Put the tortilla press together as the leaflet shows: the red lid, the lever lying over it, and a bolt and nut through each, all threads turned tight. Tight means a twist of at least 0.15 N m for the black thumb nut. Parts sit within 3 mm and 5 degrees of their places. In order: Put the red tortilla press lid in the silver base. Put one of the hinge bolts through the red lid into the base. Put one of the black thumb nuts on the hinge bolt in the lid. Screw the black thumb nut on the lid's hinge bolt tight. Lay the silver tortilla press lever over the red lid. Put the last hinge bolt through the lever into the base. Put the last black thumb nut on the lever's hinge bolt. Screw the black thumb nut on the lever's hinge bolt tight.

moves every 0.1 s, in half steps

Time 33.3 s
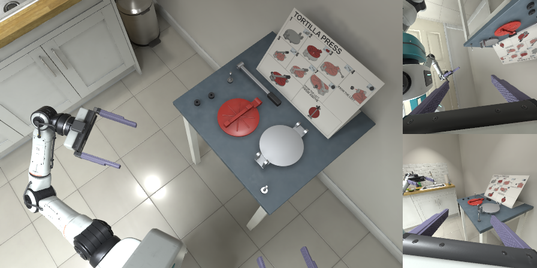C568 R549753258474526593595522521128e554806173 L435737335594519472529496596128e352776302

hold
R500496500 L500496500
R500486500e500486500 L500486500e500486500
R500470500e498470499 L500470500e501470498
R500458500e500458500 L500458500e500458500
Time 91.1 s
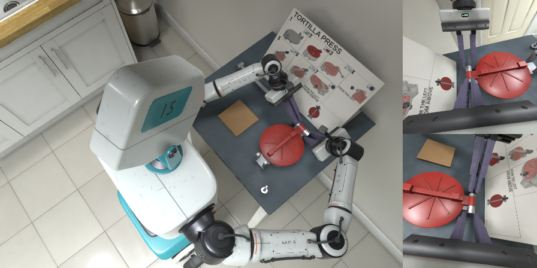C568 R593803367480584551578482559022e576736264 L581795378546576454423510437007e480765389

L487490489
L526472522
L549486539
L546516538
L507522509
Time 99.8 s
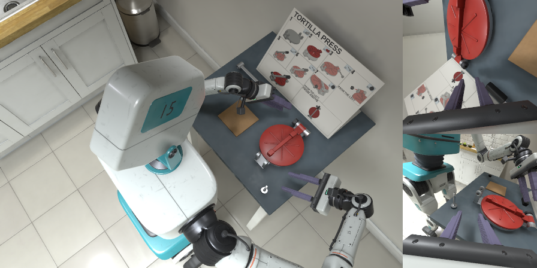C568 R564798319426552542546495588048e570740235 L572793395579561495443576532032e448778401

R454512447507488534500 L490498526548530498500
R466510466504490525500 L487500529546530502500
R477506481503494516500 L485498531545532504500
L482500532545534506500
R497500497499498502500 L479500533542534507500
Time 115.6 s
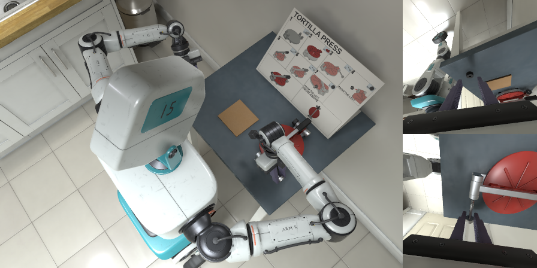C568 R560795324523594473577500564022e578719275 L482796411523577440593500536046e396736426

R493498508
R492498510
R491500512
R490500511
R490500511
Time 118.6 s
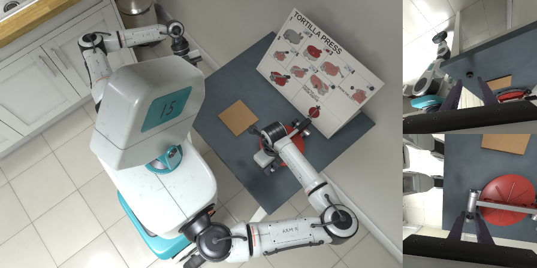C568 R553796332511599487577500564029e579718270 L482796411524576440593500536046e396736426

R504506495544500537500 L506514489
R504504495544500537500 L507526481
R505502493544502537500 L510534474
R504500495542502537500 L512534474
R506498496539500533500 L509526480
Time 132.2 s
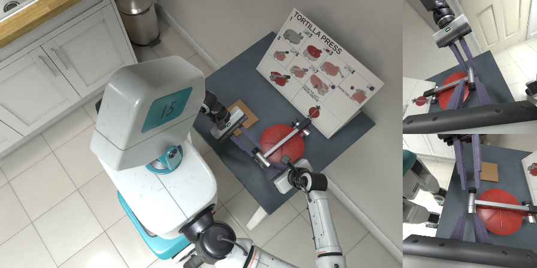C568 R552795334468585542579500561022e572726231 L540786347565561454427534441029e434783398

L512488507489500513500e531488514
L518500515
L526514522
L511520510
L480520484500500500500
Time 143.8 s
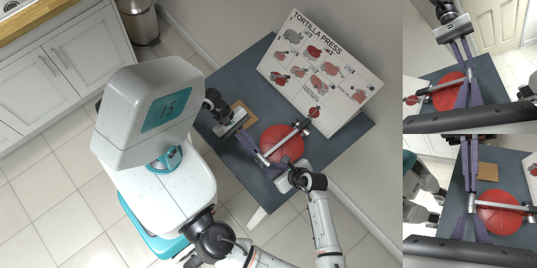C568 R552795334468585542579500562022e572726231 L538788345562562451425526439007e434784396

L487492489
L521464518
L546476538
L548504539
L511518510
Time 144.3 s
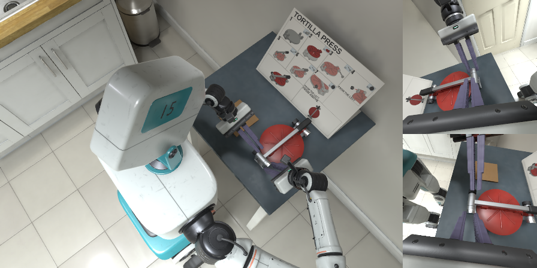C568 R552795334468585542579500562022e572726231 L543785348561562451425526439007e440782397

L470518478
L451518461
L452518461e457510489
L487490489
L523464519
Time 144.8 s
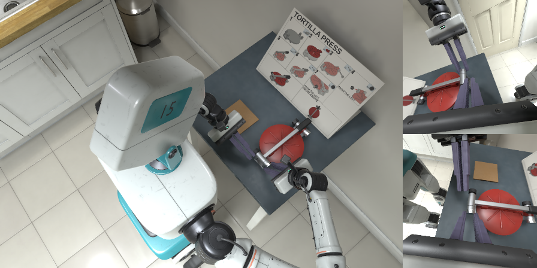C568 R552795334468585542579500562022e572726231 L536788343561562451425526439007e433784395

L545478540
L547506541
L513518511
L472516477
L451518461
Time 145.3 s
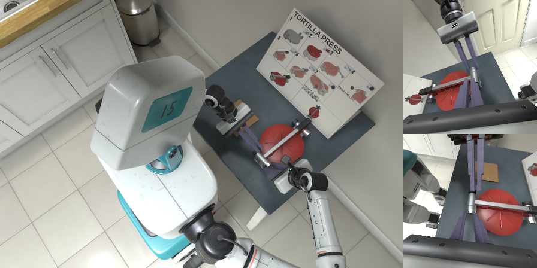C568 R552795334468585542579500562022e572726231 L541787347561562451425526439006e437783397

L451518461
L485492488
L523466519
L548478539
L548504539
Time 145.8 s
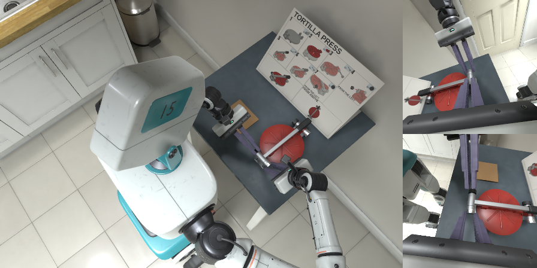C568 R552795334468585542579500562022e572726231 L541785347561562451425526439007e438783397

L511516510
L472518479
L451518461
L452518461
L489490490e497498503
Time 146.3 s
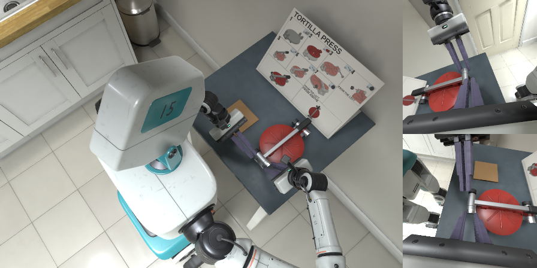C568 R552795334468585542579500562022e572726231 L536789343561562451425526439007e432785394

L525464520e537486520
L545478540e546484521
L547504541e529490513
L513516511e498500499
L472518477e468510488
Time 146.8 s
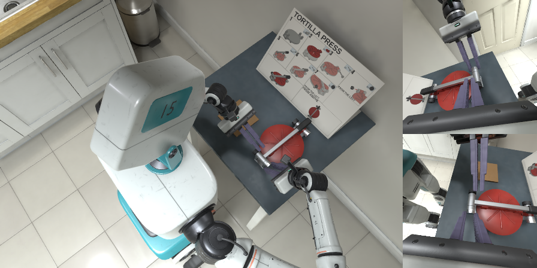C568 R552795334468585542579500562022e572726231 L543787349561562451425526439007e439782398

L451518461e453516483
L449520458e456514482
L469504474e478508490
L489484490
L498486499
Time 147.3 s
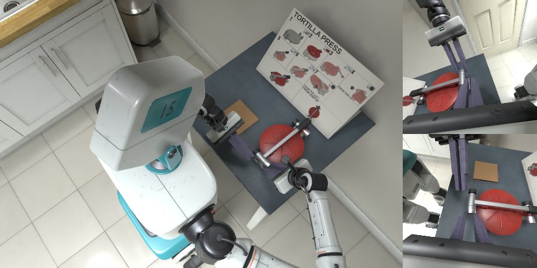C568 R552795334468585542579500562022e572726231 L534788341561562451425526439007e432784395

L500494500
hold
hold
hold
L502500505497500503524
L505500508493500506500
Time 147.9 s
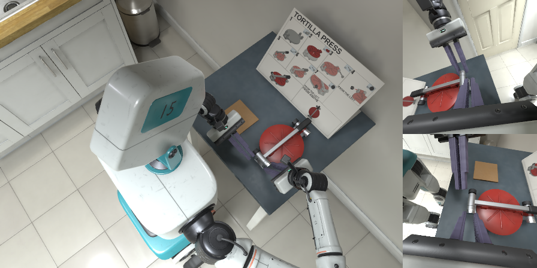C568 R552795334468585542579500562022e572726231 L535787342561562450425525439007e433784395

L512498515492500510500
L515500523489500513500
L517500523488500515500
L514504520488500515500
L511516517490500511500
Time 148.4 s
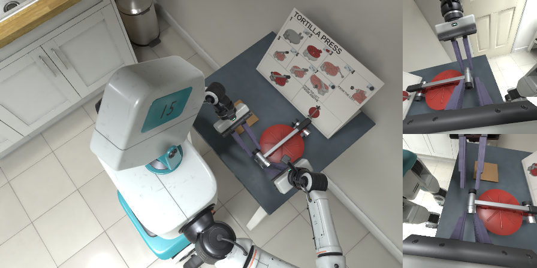C568 R552795334468585542579500562022e572726231 L538787347553564444423509437031e439782397

L507530511493500506500
L504534506
L501532503
L499524502
L499514502
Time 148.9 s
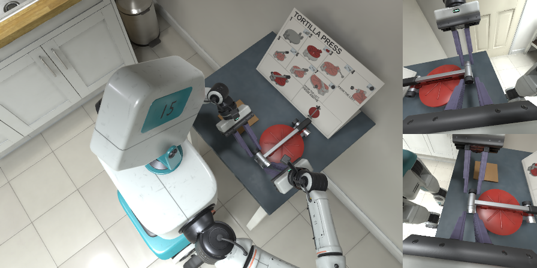C568 R552795334468585542579500562022e572726231 L539795348551564442422505437031e437783396

hold
hold
L500500500502500501469
hold
L500500500500500500500
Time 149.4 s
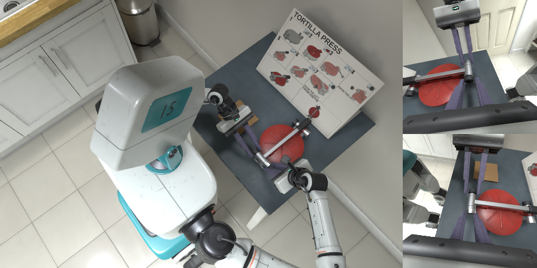C568 R552795334468585542579500562022e572726231 L539796348551564443422506437031e437783396

L500500500
hold
hold
L498500499500500500500
L500500500505500493500
L500500500512500485500
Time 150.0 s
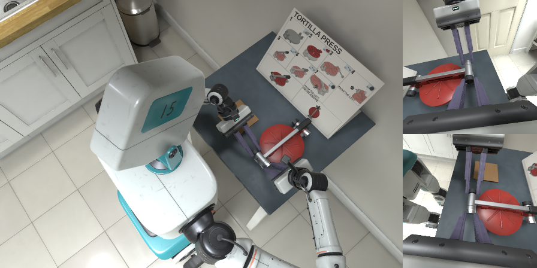C568 R551795334468585542579500562022e572726231 L540796349552564443423507437024e436783396

L502500501516500478500
L502500501519500477500
L502500501520500475500
L502500501520500473500
L502500501520500473500
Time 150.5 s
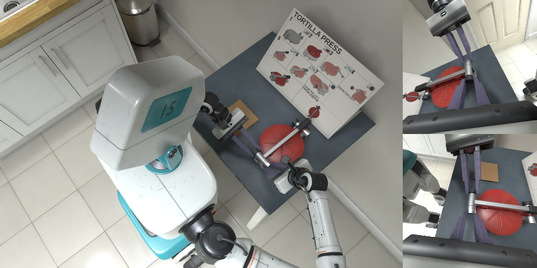C568 R551795334468585542579500562022e572726231 L540795349565561454427533440024e428785394

L502498501520500473500
L502498501520500473500
L502498501520500475500
L502498501516500478500
L500498500513500481500e472498494
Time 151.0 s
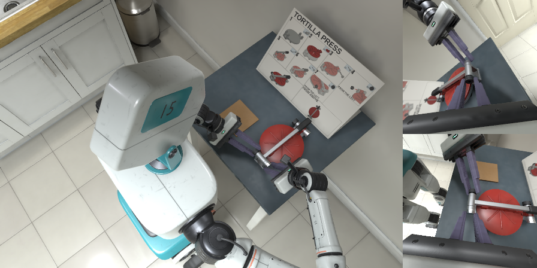C568 R551795334468585542579500562022e572726231 L541795350579551466439562451024e419786390

L500498500509500488500
hold
hold
hold
hold
L500500500505500493500
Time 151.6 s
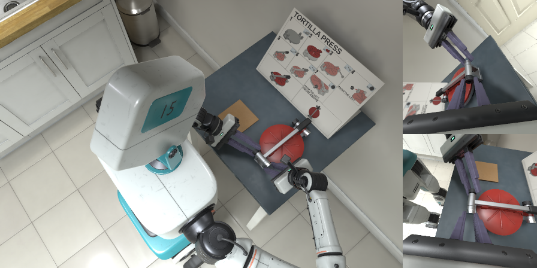C568 R551795334468585542579500562022e572726231 L541795350582548468442567454024e417786390

L500498500509500486500
L500498500513500483500
L500498500513500483500
hold
hold
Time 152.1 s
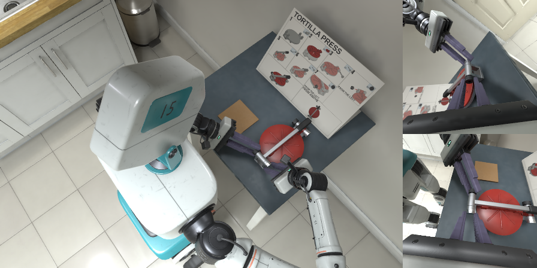C568 R551795334468585542579500562022e572726231 L541794350587541472451577460024e412786388

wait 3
R499500502500500500510 L500500500501500498510
R499500502500500500505 L500500500501500498505
hold
hold
R501500498
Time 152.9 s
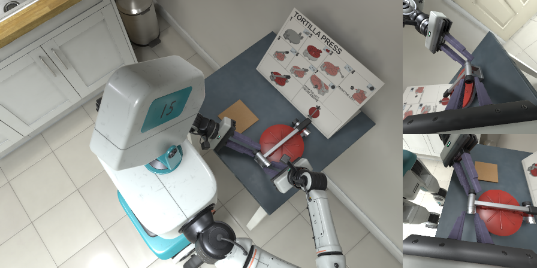C568 R551795334468585542579500562027e572726232 L541794350587540472451578461029e412786388

R501500498 L500500500
hold
hold
R500500500500500500473
hold
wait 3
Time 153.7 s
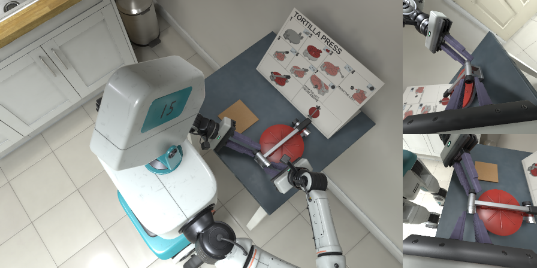C568 R551795334468585542579500562022e572726232 L541794350587540472451578461029e412786387

hold
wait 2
L497494497
L492486493497500503500
L491480490492500510500
L492476488486500516500e526502510
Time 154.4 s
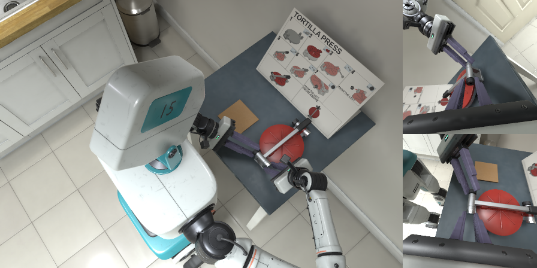C568 R551795334468585542579500562022e572726232 L540792348586543471449575459029e413786387

L495476490478500526500e547502517
L499476491470500534500e567500520
L502476494467500537500e575496521
L502484494467500539479e574494519
L505484498470500534500
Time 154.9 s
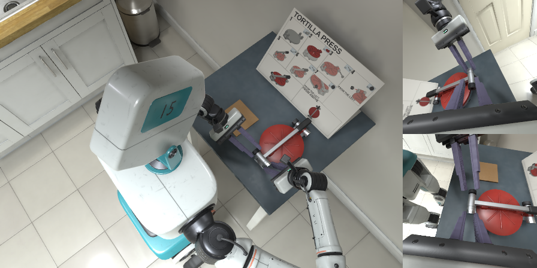C568 R551795334468585542579500562022e572726231 L539786346568559456428539442027e430786392

L509486503478500526500
L512490507487500517500
L514496509495500507500
L521508518499500502500
L523518519
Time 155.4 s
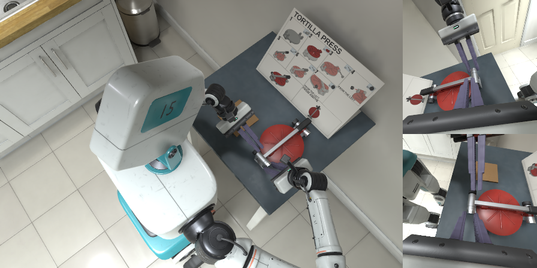C568 R551795334468585542579500562022e572726232 L543785348561562451425526439006e440784394

L498520499
L467518473
L448520457
L443524451
L482496485
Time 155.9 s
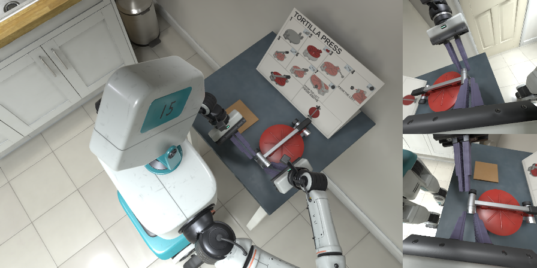C568 R551795334468585542579500562022e572726232 L535789342561562451425526439006e432786391

L522466516
L546476538
L548504539
L513518511
L472518477
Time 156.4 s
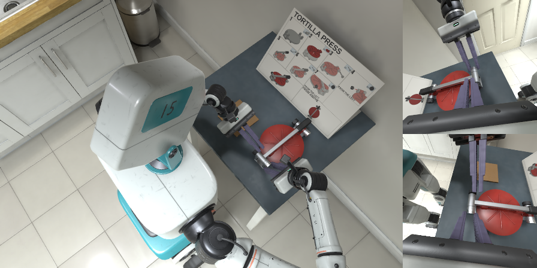C568 R551795334468585542579500562022e572726231 L543787349562562451426527439005e439784393

L451518461
L446522455
L466506470
L487486489
L498484499
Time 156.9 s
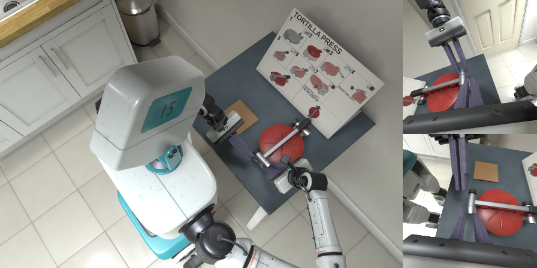C568 R551795334468585541579500562022e572726232 L534787341561562451425526439006e432787390

hold
hold
hold
L503500503497500501524
L505498508497500503500
L510498514493500506500
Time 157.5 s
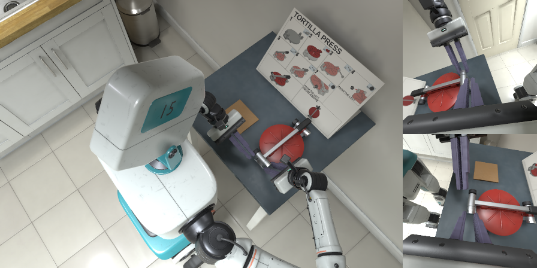C568 R551795334468585541579500562022e572726232 L535787342560562450425524439006e433786391

L514500520492500510500
L515502523491500512500
L514506520492500510500
L512516515493500506500
L508528512496500505500
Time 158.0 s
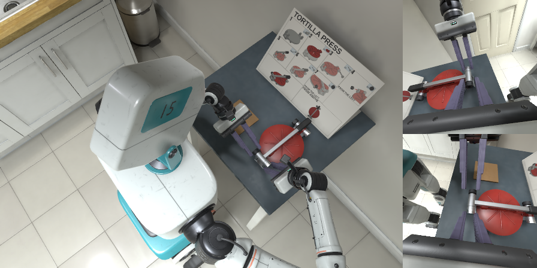C568 R551795334468585541579500562022e572726232 L539788347555564446423513438030e438785393

L506534507
L503532503
L501522503
L501512503
L502506501
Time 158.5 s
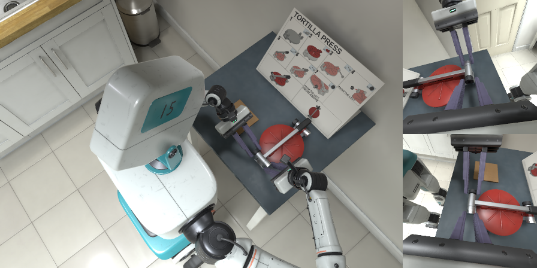C568 R551795334468585541579500562022e572726232 L540795348554564445423512438030e436785392

hold
hold
L500500500500500500469
hold
hold
hold
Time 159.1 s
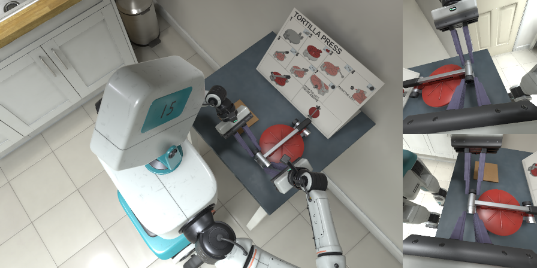C568 R551795334468585542579500562022e572726232 L540796348554564446423512437025e436786392

L498500499
hold
L498500499501500498500
L498498499507500492500
L500498500512500485500
L499500502516500478500
L501498503520500475500
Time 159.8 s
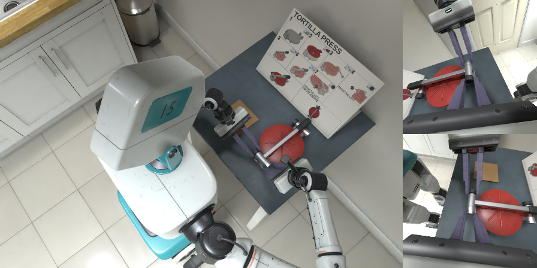C568 R551795334468585542579500562022e572726232 L540795349561562451425524439024e432786391

L501498503522500474500
L501498503523500472500
L501498503523502472500
L501498503523502472500e460500494
L501498503522500474500
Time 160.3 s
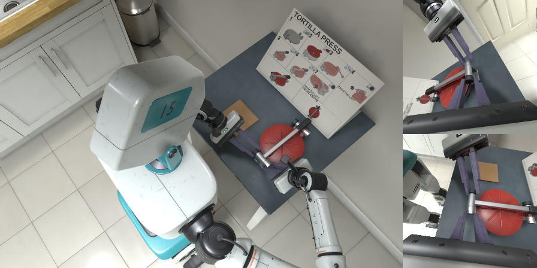C568 R551795334468585541579500562022e572726232 L541795349574555461433550445025e422787388

L501496503522500474500
L500496500519502477500
L500496500518502481500
L498496499511500487500
hold
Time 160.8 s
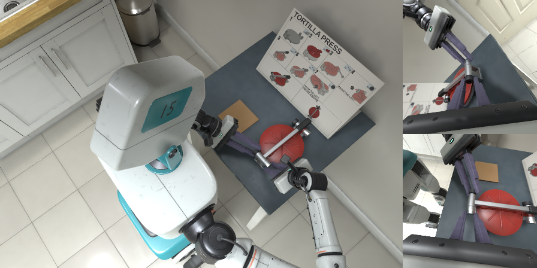C568 R551795334468585542579500562022e572726232 L541795350584545470445571455024e415788385

L498498499
hold
hold
L500498500507502492500
L500496500512502485500e480494501
L499496502515500482500
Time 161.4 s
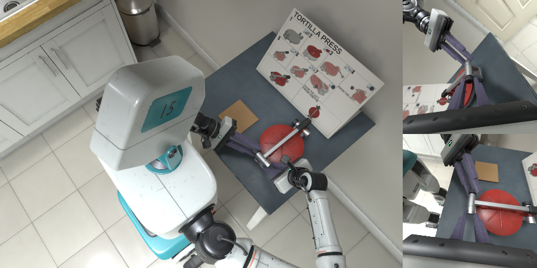C568 R551795334468585542579500562022e572726232 L541795350586541472450577459024e413787385

L499496502515500482500
Le484502486
hold
L500498500503500497500
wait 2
R500500500500500500510 L498498499503500497510
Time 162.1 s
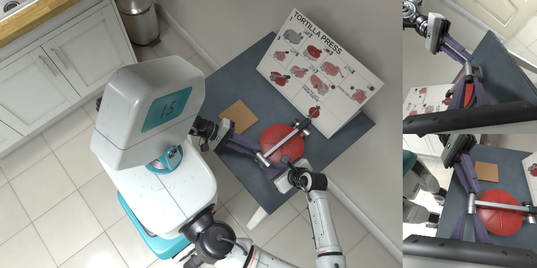C568 R551795334468585542579500562022e572726231 L541794350589538474454581463024e410787382

R500500500500500500505 L498498499503500497505
hold
L499500502501500498500
hold
hold
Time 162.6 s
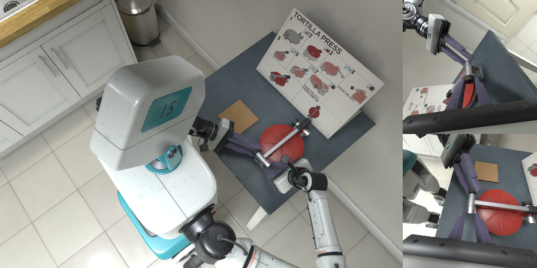C568 R551795334468585542579500562027e572726232 L541794350589537474456582464029e409787382

hold
hold
R500500500500500500473 L500502500495500509500
L498502499485500518500
L499502497474500529500
L497504497468500540500e557502525
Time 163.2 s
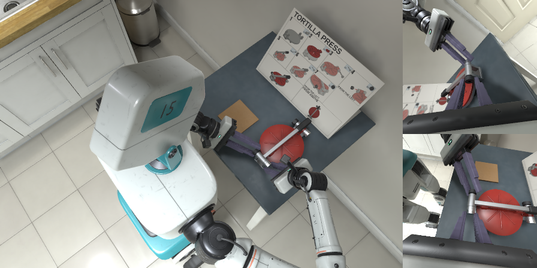C568 R551795334468585542579500562022e572726232 L541795350586543471448575458029e414788383

L497504497464500544500
L497504497462500546500
L495502496462500546500
L495502496465502543500
L497500497473502533500
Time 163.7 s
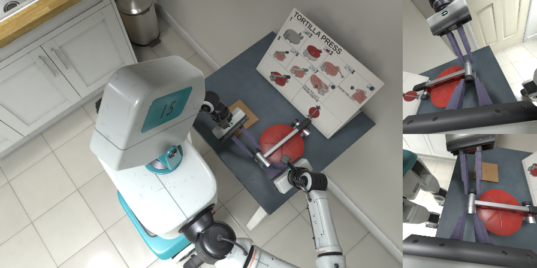C568 R551795334468585542579500562022e572726232 L540795349561562451425526439029e432787389

L498500499481500523471
hold
L500500500
L500500500500500500500
hold
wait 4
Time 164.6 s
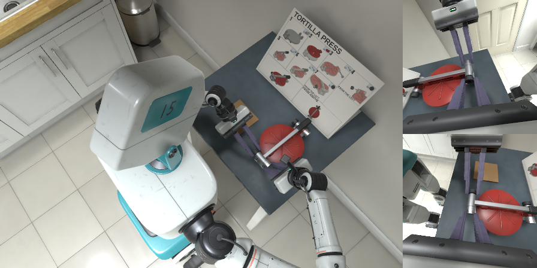C568 R551795334468585542579500562022e572726231 L540795349555564446423512437024e436786389

hold
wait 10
L500502500507500494500
L500502500512500485500
L502500501518500479500
L502500501522502476500
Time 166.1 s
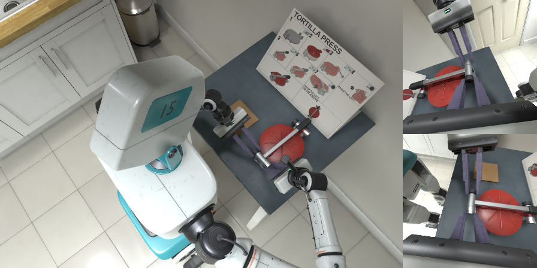C568 R551795334468585542579500562022e572726231 L540796349561563451425524438025e432787388

L502498501522502474500
L502496501521502472500
L502496501523502472500e457500495
L502496501524502470500
L502494501524502470500
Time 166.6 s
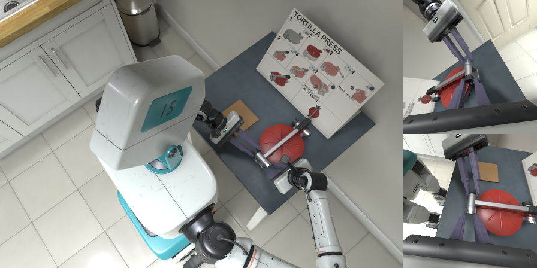C568 R551795334468585542579500562022e572726231 L541795349574555462434552446025e422788387

L500496500523500472500
L500496500522500476500
L500498500518502481500
L500498500510502489500
hold
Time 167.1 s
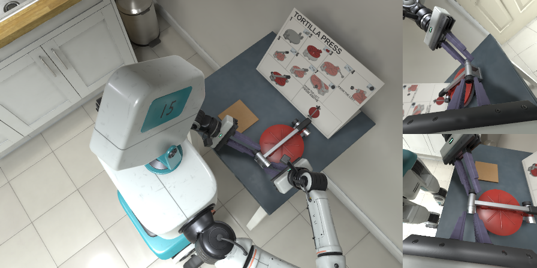C568 R551795334468585542579500562022e572726231 L541795350584545470446571456024e414788383

hold
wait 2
L500498500505500491500
L502498501512500485500
L502498501514500484500
L502498501514500484500
